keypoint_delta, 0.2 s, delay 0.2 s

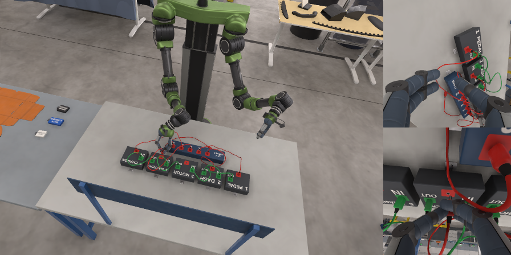R -81 1111 719, -17 78 -60, 99 14 -9, 0, tips 0 -7 143, 12 -3 142, -12 15 148. L 469 981 762, -31 88 -35, -56 -47 -69, 23, tips 0 21 145, 12 -19 147, -12 -20 147. Base. Camera 1203, 6 78 63, 100 -8 0

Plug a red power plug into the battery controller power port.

R492520499501489485501488485t500521487i500491494m500475489 L500500500503502503498498497t500500500i500500500m500500500 B500500500
